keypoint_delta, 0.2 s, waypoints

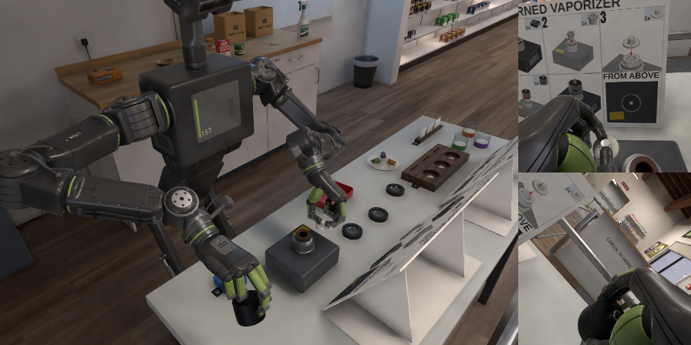R -36 565 424, 22 89 -40, 75 -42 -51, 45, tips 15 15 124, 23 75 125, 7 77 125, -10 43 56, -22 42 51. L 139 609 675, -22 87 -45, -90 0 45, 1, tips 18 -34 106, 19 -56 108, 6 -44 63, -10 -41 57, -22 -41 52. Base. Camera 734, -2 55 84, 100 3 0

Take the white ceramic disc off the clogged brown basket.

R500500500511494492488507508t502531492i498487497m499483495r500500500l500500500 L505531502505500497496500501t501493496i501507496m500500500r500499499l500500500 B500500500
